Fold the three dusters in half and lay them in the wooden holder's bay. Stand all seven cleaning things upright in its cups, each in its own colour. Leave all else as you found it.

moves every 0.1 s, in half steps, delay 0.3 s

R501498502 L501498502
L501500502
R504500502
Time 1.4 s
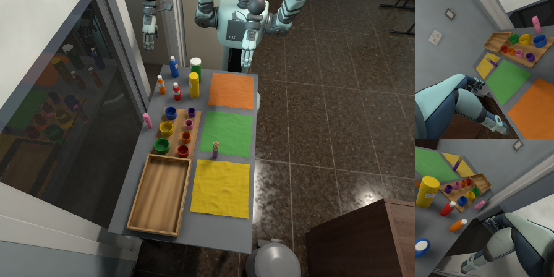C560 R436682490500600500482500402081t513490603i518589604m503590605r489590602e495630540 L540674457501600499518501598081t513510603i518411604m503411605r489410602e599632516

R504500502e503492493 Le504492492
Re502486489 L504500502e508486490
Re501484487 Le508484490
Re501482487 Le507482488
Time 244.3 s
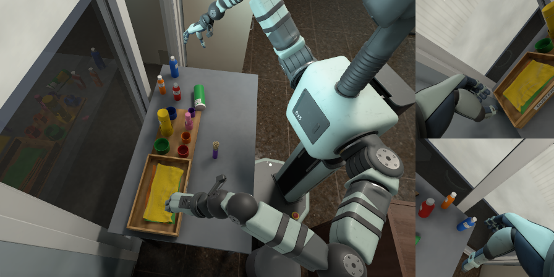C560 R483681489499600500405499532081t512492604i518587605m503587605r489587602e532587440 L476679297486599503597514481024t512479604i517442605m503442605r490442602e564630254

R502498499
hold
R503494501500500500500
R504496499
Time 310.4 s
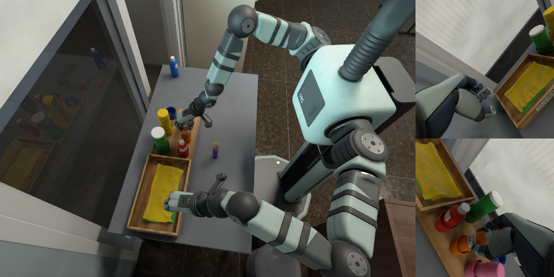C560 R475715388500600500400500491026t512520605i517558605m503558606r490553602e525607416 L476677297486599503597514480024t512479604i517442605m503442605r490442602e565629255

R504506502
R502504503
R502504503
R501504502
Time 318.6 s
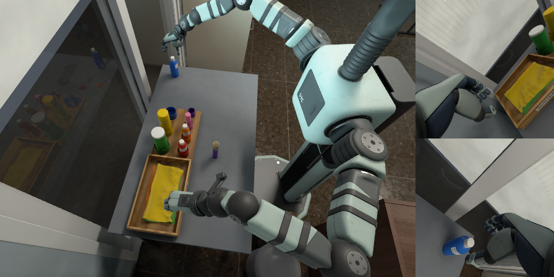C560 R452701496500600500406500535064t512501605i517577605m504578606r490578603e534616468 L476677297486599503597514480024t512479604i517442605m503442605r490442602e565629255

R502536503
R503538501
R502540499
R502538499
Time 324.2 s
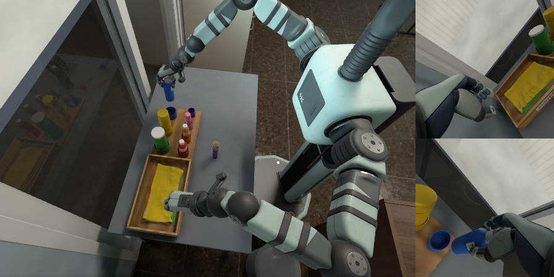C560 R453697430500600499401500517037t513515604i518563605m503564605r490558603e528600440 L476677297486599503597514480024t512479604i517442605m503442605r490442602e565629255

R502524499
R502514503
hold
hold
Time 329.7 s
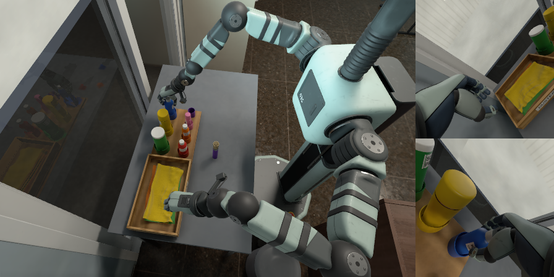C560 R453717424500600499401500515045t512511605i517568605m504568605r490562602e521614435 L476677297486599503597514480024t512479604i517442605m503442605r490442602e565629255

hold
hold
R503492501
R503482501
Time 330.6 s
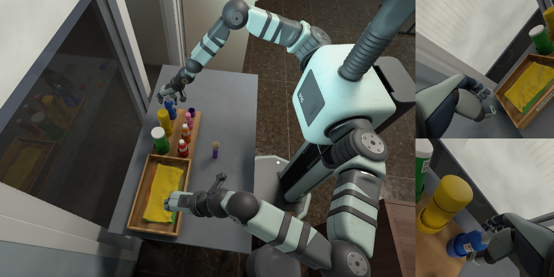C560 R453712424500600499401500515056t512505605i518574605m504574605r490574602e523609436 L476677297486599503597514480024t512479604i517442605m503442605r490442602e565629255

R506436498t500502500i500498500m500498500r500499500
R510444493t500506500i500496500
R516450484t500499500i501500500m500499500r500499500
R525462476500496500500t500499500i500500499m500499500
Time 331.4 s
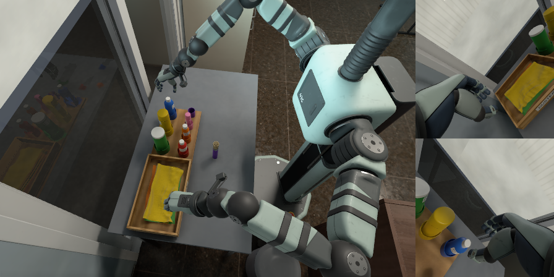C560 R457688420500600500401500513049t512509605i518570605m503570605r490571602e533592436 L476677297486599503597514480024t512479604i517442605m503442605r490442602e565629255

R550498452500490500500
R550498449498490501500
R550498449498488501500
R550500452500488500500
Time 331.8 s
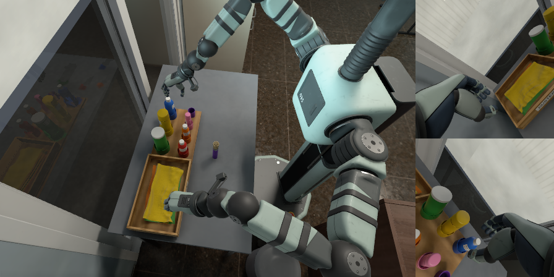C560 R467687410500600500400500504048t512509605i518569605m503570605r490570602e536587432 L476677297486599503597514480024t512479604i517442605m503442605r490442602e565629255

R550500452500488500500
R550498452500488500500
R550498452500490500500
R550498452500490500500
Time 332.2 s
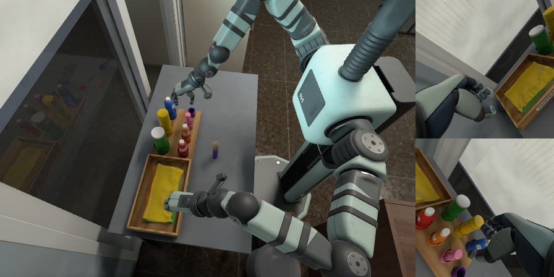C560 R477687399499600500400499495048t512509605i518569605m503570605r490570602e539584427 L476677297486599503597514480024t512479604i517442605m503442605r490442602e565629255

R550500452500488500500
R548498450500488500500
R548498450500488500500
R551500451499488498500
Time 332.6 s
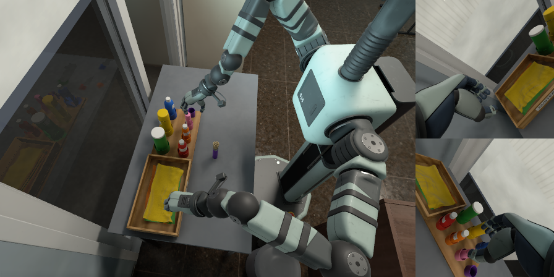C560 R488687388499600500401499487048t512509605i518569605m503570605r490570602e542581421 L476677297486599503597514480024t512479604i517442605m503442605r490442602e565629255

R550498452500488500500e508498473
R548500453500490500500e509500470
R546504454498490501500e511500466
R539514461498490501500
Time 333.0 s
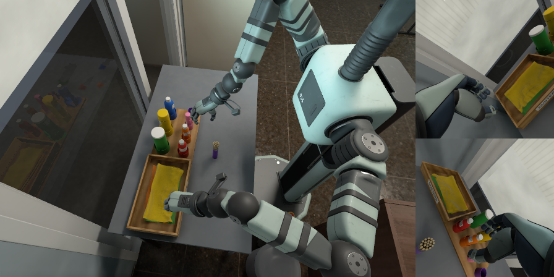C560 R498687377500600500402500478048t512509605i518569605m503570605r490570602e545580414 L476677297486599503597514480024t512479604i517442605m503442605r490442602e565629255

R530528473500492500500
R517542486e473532475
R508552497e456546489
R502546503e459544494
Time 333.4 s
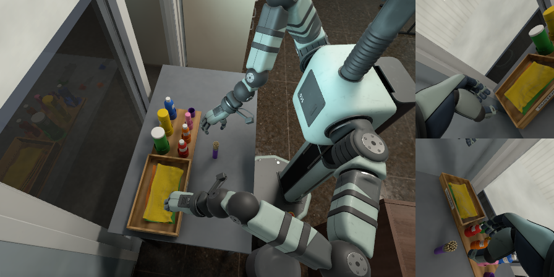C560 R507689368499600500404499471048t512509605i518569605m503570605r490570602e546581406 L477677297486599503597514480024t512479604i517442605m503442605r490442602e565629255

R501534504
R502518503
hold
hold
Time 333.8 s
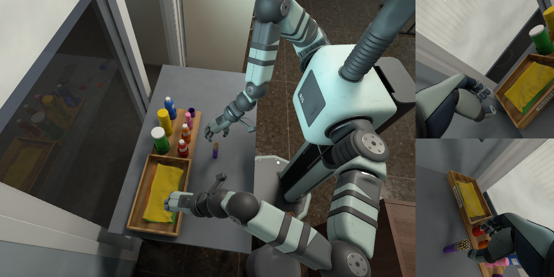C560 R508699367500600500405500470048t512509605i518569605m503570605r490570602e539589404 L476677297486599503597514480024t512479604i517442605m503442605r490442602e565629255

hold
R501506502e491510504
R501514502e481520508
R502524503e474530508
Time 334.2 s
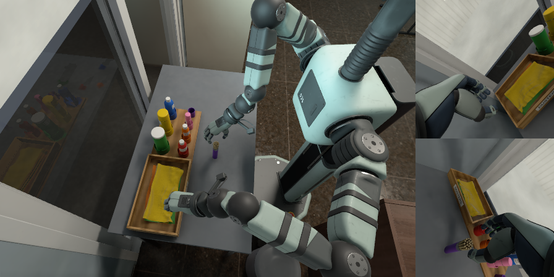C560 R509700367499600500405499470048t512509605i518569605m503570605r490570602e539590403 L477677297486599503597514480024t512479604i517442605m503442605r490442602e565629255

R502532503500500500500e474534501
R504540502e476538492
R504544502e472548495
R502544503e468550507
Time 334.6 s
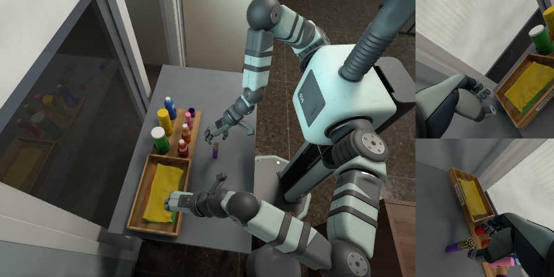C560 R509704367500600500405500470048t512509605i518569605m503570605r490570602e534595404 L476677297486599503597514480024t512479604i517442605m503442605r490442602e565629255

R502542503500500500500e473548504
R502540503e481542496
R502538503t500501500i500498500m500498500r500498500e483542500
R502528503t500500499i500499500m500499500r500496500e487534502
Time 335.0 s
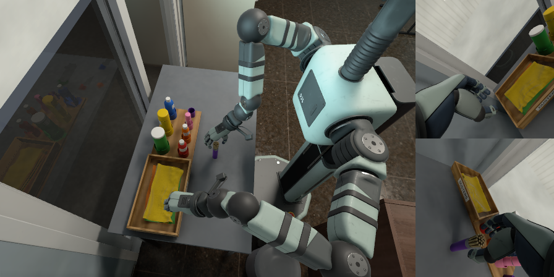C560 R509714367500600500405500470048t513509605i518569605m503570605r490570602e528605404 L476677297486599503597514480024t512479604i517442605m503442605r490442602e565629255

R501516502t500505500i500497500m500498500e491522501
R503508501t500501500i500499500r500499500
Rt500502500i500499500r500499500
R503498501500500500500t500509499i500495499m500497499
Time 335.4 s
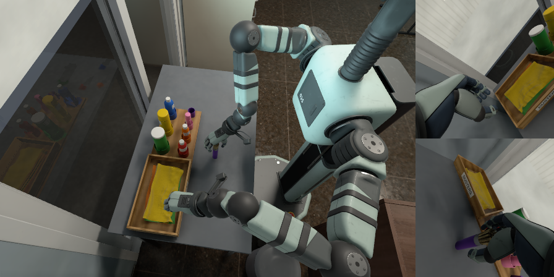C560 R509721367500600500405500470046t513510604i518568605m503569605r490567602e526611404 L476677297486599503597514480024t512479604i517442605m503442605r490442602e565629255

Rt500501500i500499500m500498500
Rt500503500i500498500m500498500r500497500
R501496502t500499500r500498500
R501492502t500502500i500496500m500496500r500496500
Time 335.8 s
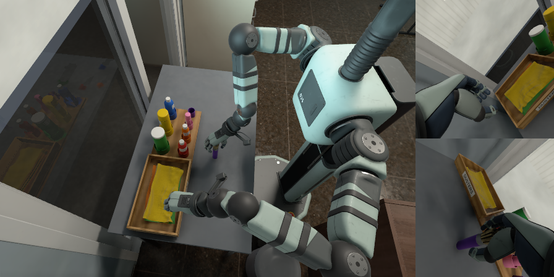C560 R509721367500600500405500470037t513516604i518564605m503566605r490566602e526612404 L476677297486599503597514480024t512479604i517442605m503442605r490442602e565629255

Rt500504500i500496500m500495500r500495500
Ri500496500m500495500r500495500
Rt500504500i500496500m500495500r500495500
Rt500503500i500496500m500495500r500495500
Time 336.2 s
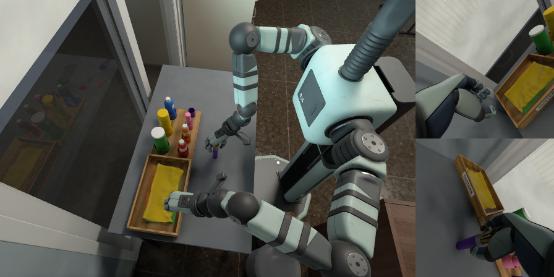C560 R509721367500600500405500470034t513516604i518562605m503563605r490563602e526611404 L476677297486599503597514480024t512479604i517442605m503442605r490442602e565629255

Rt500503500i500496500m500495500r500495500
Rt500503500i500496500m500495500r500495500
Rt500504500i500496500m500495500r500495500
Rt500504500i500496500m500495500r500495500
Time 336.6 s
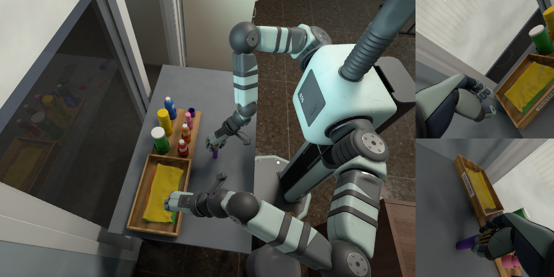C560 R509721367500600500405500470024t513521604i518557605m503557605r490556602e526611404 L476677297486599503597514480024t512479604i517442605m503442605r490442602e565629255

Rt500499500i500496500m500500499r500494500
Ri500495500m500501499r500494500
Rt500504499i500499500m500497499r500498500
Rt501511498i500498499m500496499
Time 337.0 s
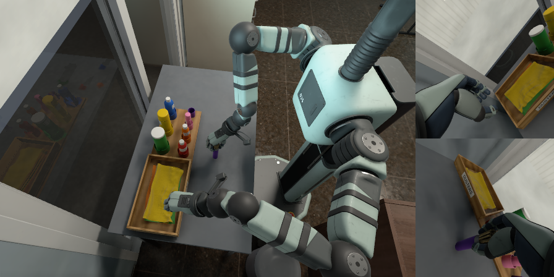C560 R509720367500600500405500470018t513522605i518553605m503553606r490550602e526611404 L476677297486599503597514480024t512479604i517442605m503442605r490442602e565629255

Ri500499499
Rt500510498i500497499m500496499
Ri499496499m500495499
hold
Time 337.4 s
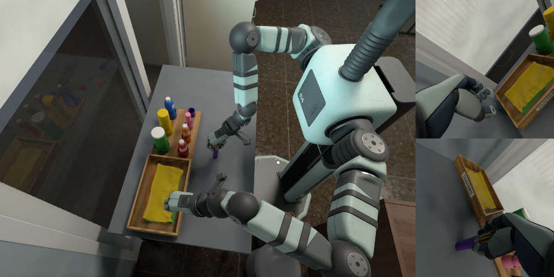C560 R509721367500600500405500470017t513523604i518552605m503553605r490547602e526611404 L476677297486599503597514480024t512479604i517442605m503442605r490442602e565629255

hold
R501488502m501495498
R501476502
R502458503
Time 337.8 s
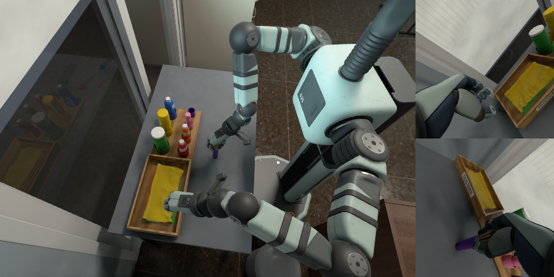C560 R509720367500600500405500470016t513524605i517552605m503553606r490547603e526611404 L476677297486599503597514480024t512479604i517442605m503442605r490442602e565629255

R504444502
R502436503
R500436510
R499444520500502500500
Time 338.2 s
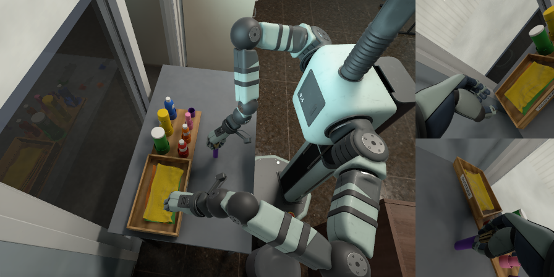C560 R509714367500600500405500470016t513524605i517552605m503553606r490547603e528604406 L476677297486599503597514480024t512479604i517442605m503442605r490442602e565629255

R497456531
R494470545499506498500
R490480557499508498500
R489488566500508500500
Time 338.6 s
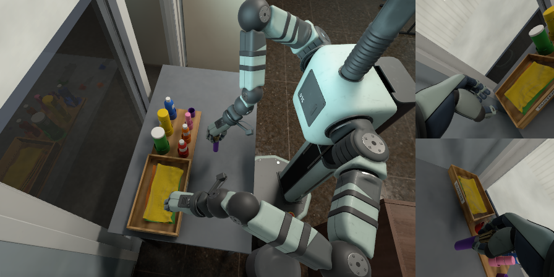C560 R508702370500600500404500471016t513524605i517552605m503553606r490547603e532594413 L476677297486599503597514480024t512479604i517442605m503442605r490442602e565629255

R488494568500508500500e498498564
R488494571500508500500
R489496573500508500500
R488496571500508500500
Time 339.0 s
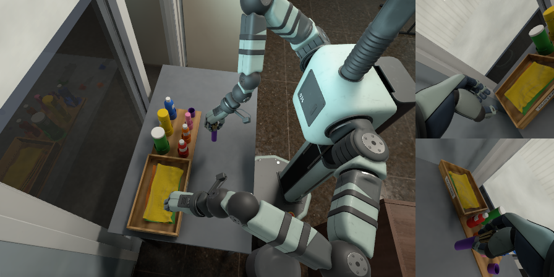C560 R505698382500600500403500476016t513524605i517552605m503553606r490547603e533591425 L476677297486599503597514480024t512479604i517442605m503442605r490442602e565629255

R488496571500508500500
R484496569500508500500
R481496568500508500500
R475498563500508500500t498508498m500494498
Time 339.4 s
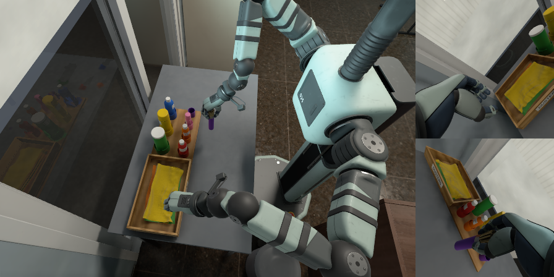C560 R502697396500600500402500482016t513524605i517552605m503553606r490547603e534591440 L476677297486599503597514480024t512479604i517442605m503442605r490442602e565629255

R469500557501510502500
R461502553501512502500
R455504548500514500500e499520527
R447506543500516500500e493522519
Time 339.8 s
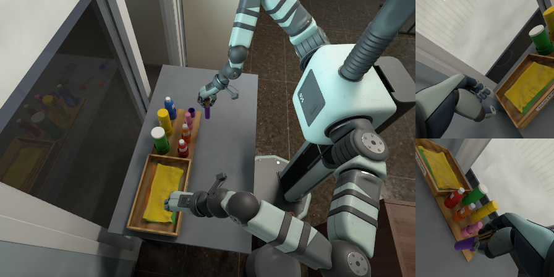C560 R496697410500600500401500488016t513524605i517552605m503553606r490547603e537592452 L476677297486599503597514480024t512479604i517442605m503442605r490442602e565629255

R446508541500516500500
R453514534500514500500
R466518525501510502500
R483522514
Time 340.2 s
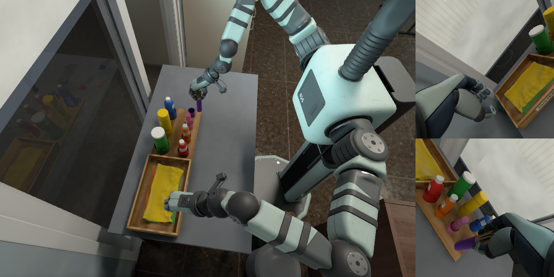C560 R485698420500600500400500499016t512524605i517552605m503553606r490547603e537596457 L476677297486599503597514480024t512479604i517442605m503442605r490442602e565629255

R496522505
R501514502
hold
hold
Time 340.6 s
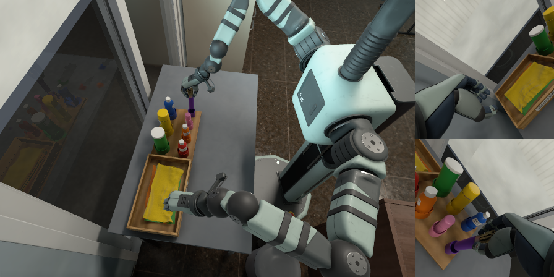C560 R479703424500600501400500505016t512524605i517552605m503553606r490547603e534600456 L476677297486599503597514480024t512479604i517442605m503442605r490442602e565629255

hold
hold
R503498501
Rt500508498i500497499m501493497
R503498501
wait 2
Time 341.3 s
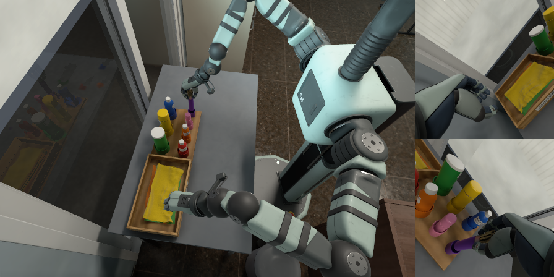C560 R479704424500600501400500505016t512524605i517552605m503553606r490547603e533601456 L476677297486599503597514480024t512479604i517442605m503442605r490442602e565629255

R501500502
R501502502
R499506503
R499510503
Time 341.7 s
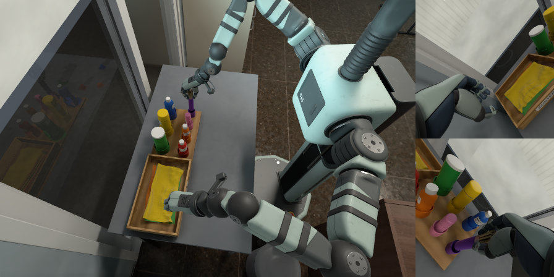C560 R479704424500600501400500505016t512523605i517552605m503553606r490547603e533601456 L476677297486599503597514480024t512479604i517442605m503442605r490442602e565629255

R502510503
R502510503
R502510503
R503510501
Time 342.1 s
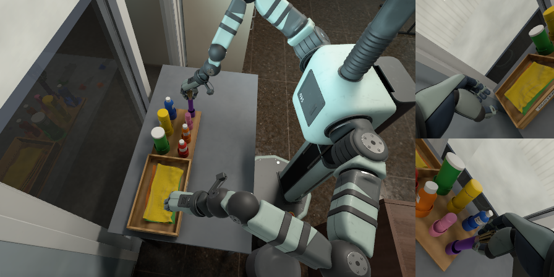C560 R478706424500600501400500505016t512523605i517552605m503553606r490547603e532602456 L476677297486599503597514480024t512479604i517442605m503442605r490442602e565629255

R503508501
R503508501
R501510502
R501510502
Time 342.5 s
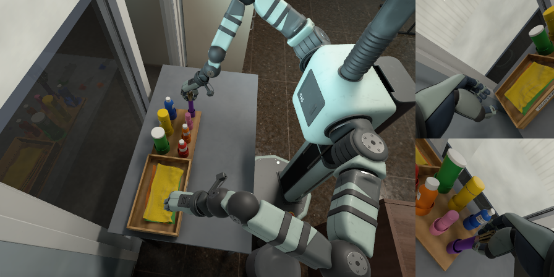C560 R478708425500600501400500505016t512523605i517552605m503553606r490547603e532604455 L476677297486599503597514480024t512479604i517442605m503442605r490442602e565629255

R501508502
R503508501
R503510501
R503510501t501509498
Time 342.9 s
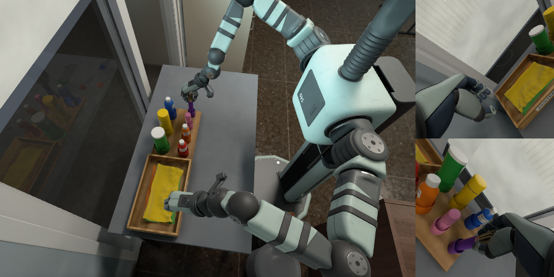C560 R478710425500600500400500505016t512523605i517552605m503553606r490547603e531605455 L476677297486599503597514480024t512479604i517442605m503442605r490442602e565629255

R503508501
R503508501
R501510502
R501510502
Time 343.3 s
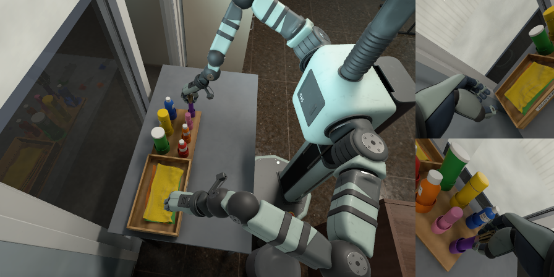C560 R478713425500600500400500505016t513523605i517552605m503553606r490547603e530607455 L476677297486599503597514480024t512479604i517442605m503442605r490442602e565629255

R501508502
R503506501
R503506501
R503504501
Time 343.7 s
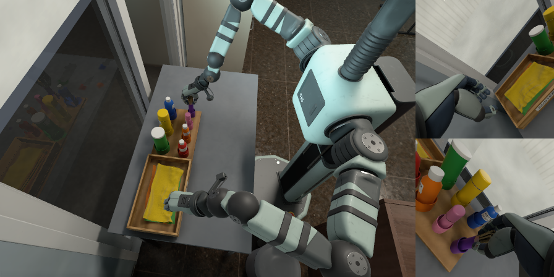C560 R478715425500600500400500505016t513523605i517552605m503553605r490547603e529608454 L476677297486599503597514480024t512479604i517442605m503442605r490442602e565629255

R503502501
R503502501
R503504501
R502504503
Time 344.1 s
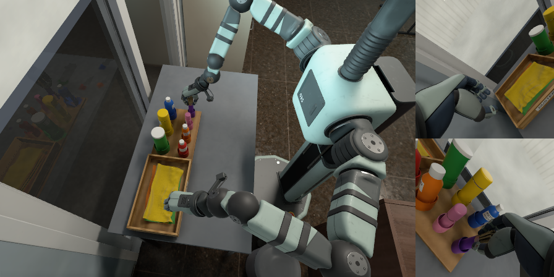C560 R478716424500600500400500505016t513523605i517552605m503553605r490547603e528609454 L476677297486599503597514480024t512479604i517442605m503442605r490442602e565629255

R501498502
Rt499510497
hold
hold
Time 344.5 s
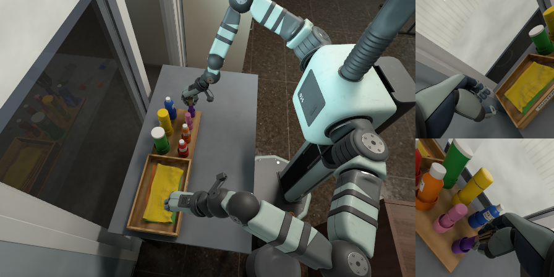C560 R478716424500600500400500505016t513523605i517551605m503552605r490547603e528609454 L477677297486599503597514480024t512479604i517442605m503442605r490442602e565629255

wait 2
R504500502t499506498i500498499m500496498 Lt500503500i500497500m500497500r500497500
Rt500501500i500499500m500499500 Lt500506500i500494500m500494500r500493500
Rt500499500i500501500m500501500 Lt500509500i500491500m500491500r500490500
Rr500501500 Lt500511500i500489500m500489500r500489500
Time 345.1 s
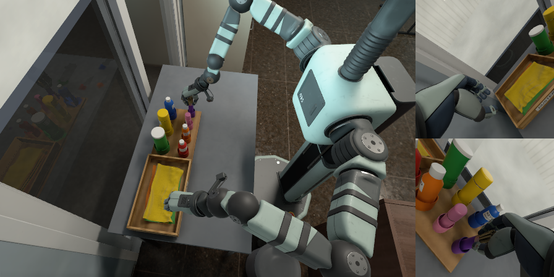C560 R478716424500600500400500505016t513523604i517552605m503553605r490547603e528609454 L476677297486599503597514480025t512479604i517442605m503442605r490442602e565629255

Ri500501500m500501500r500502500 Lt500512500i500489500m500489500r500489500
Rt500499500i500502500m500501500r500502500 Lt500512500i500489500m500489500r500489500
Rt500496500i500504500m500504500r500504500 Lt500511500i500489500m500489500r500489500
Rt500493500i500509500m500508500r500508500 Lt500511500i500491500m500489500r500489500
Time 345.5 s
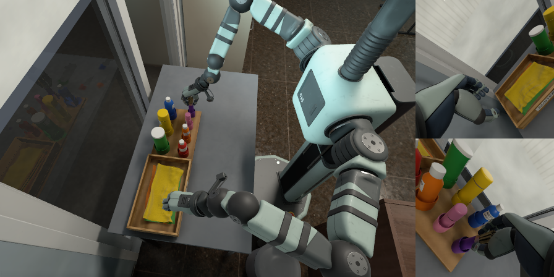C560 R478716424500600500400500505019t513522604i518553605m503554606r490547603e528609454 L476677297486599503597514480046t512490604i517431605m503431605r490430603e565629255

Rt500491500i500511500m500510500r500512500 Lt501511499i500490499m500489500r500491500
Rt500491500i500511500m500511500r500516500 Lt501508499i500492499m500492500r500492499
Rt500494500r500513500 Lm500495500
Rt500497500i500504500
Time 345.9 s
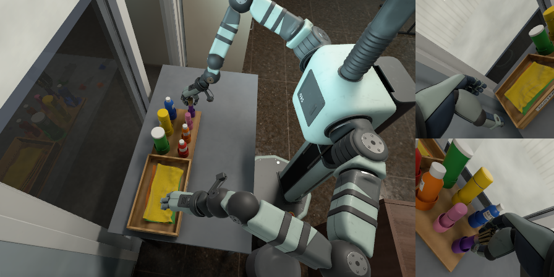C560 R478716425500600500400500505030t513517604i518559605m503560606r490554602e528610454 L476677297486599503597514480074t512504604i517417606m503417605r490416603e565629255

Lr500499500
hold
R501496502t500499500i500501500m500501500r500502500
R501488502t500498500i500502500m500502500r500502500
